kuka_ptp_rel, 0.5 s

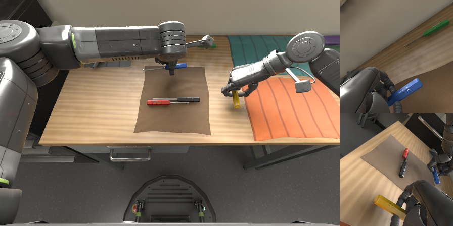R joints 64 59 -54 103 102 -75 -51, 456 -228 802, 0 -1 -100, 6 100 -1, 6, tips 17 32 106, 18 60 108, 7 45 63, -10 43 56, -22 42 51. L joints 98 14 -96 92 51 -83 92, 572 -2 816, 0 0 -100, -98 -18 0, 5, tips 18 -32 106, 18 -60 107, 6 -45 62, -10 -43 56, -22 -42 51. Torso joints 182. Base. Head 0 52. Camera 148 -2 1245, 48 0 -88, 0 -100 0

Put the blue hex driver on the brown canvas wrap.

R: PTP_REL {A1 0.01, A2 -0.06, A3 -0.02, A4 -0.11, A5 0.00, A6 -0.03, A7 -0.05}
R: GRIP(0.0)
L: PTP_REL {A1 0.07, A2 -1.00, A3 -1.12, A4 17.33, A5 -1.39, A6 -6.76, A7 9.65}
L: GRIP(0.0)
